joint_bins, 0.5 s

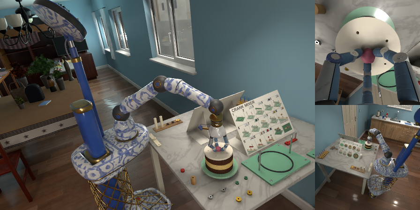R joints 52 54 -27 65 23 66 -66, 305 -540 148, 0 0 -100, 98 -21 0, 26, tips 0 -20 146, 19 11 146, -18 10 146. Torso joints 585. Base. Camera -469 -1094 876, 55 73 -41, 74 -65 -16

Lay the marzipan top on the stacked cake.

128 127 128 128 128 129 128 58 128 120 130 136 133 131 119 133 131 128 128 128 128
